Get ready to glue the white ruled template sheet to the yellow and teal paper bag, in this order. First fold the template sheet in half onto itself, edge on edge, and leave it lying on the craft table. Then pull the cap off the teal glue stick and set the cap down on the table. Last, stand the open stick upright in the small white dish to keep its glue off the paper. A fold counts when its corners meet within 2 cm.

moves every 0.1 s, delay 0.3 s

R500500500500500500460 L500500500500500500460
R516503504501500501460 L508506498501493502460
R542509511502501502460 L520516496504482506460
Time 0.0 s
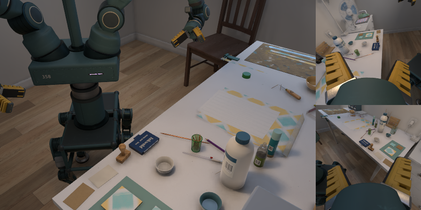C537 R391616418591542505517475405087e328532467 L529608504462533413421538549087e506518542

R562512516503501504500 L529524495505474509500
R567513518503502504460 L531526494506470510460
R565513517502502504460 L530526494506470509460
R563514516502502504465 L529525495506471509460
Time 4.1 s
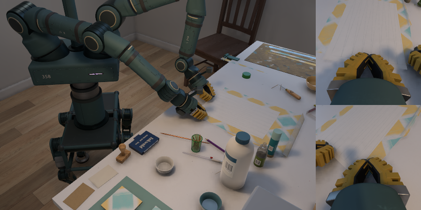C537 R547674471576564508510500400000e443596491 L560674501560564453438500421000e535558530

L481502515
L483501513
L497496502e498495505
L513492490
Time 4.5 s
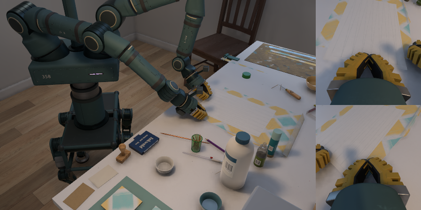C537 R547674471576564508510500400000e443596491 L556674504561564453438500421000e535559531

L517498487
L510507492
L493508505
L479503517
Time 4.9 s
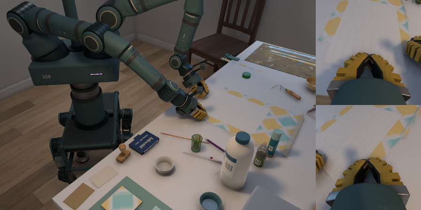C537 R547674471576564508510500400000e443596491 L554672505560564453438500421000e535557533

L471502523
L470502524
L469502524
L471502523
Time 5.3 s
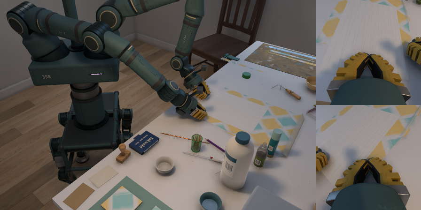C537 R547674471576564508510500400000e443596491 L553674506561564452438500421000e535559533

L480502516
hold
hold
hold
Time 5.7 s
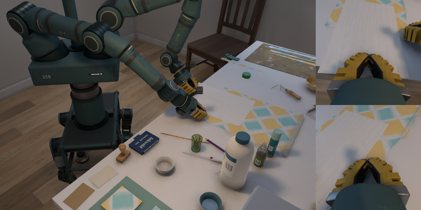C537 R547674471576564508510500400000e443596491 L542674515561563452438500421000e537562537

L495502504
L493502506
hold
hold
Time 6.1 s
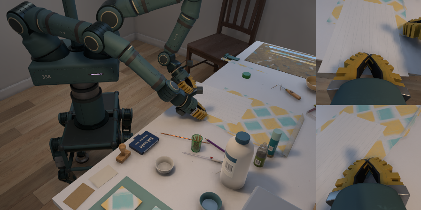C537 R547674471576564508510500400000e443596491 L540674516561564452438500421000e537562538

hold
R498480499 L491491507507506492532
R495461498500501500500 L484482512514512483500e500500498
R486458496500502499500 L485484510517514477500e504508496
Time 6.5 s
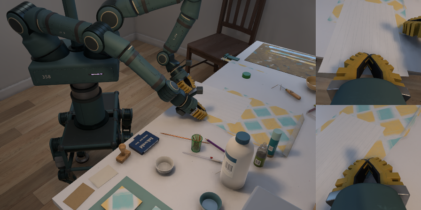C537 R547674471576564508510500400000e443596491 L539674517561564452438500421000e537563538

R476475496500502499500 L489495507516514477500
R472486494500502499500 L491502505516514478500
R474491496501502500500 L492502505514512481500
R477492497501501499500 L493501505512510484500
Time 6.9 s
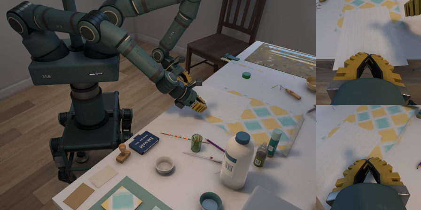C537 R544662470577564506508500400000e441582487 L534669521566558453431524432003e537564538

R480493498500501499500 L495502504510509486500e503520506
R481494495500502498500 L496503503509508487500e503517515
R481495497 L495502504509508487500e502516519
R474494494500502499500 L495504504514511482500e501521523
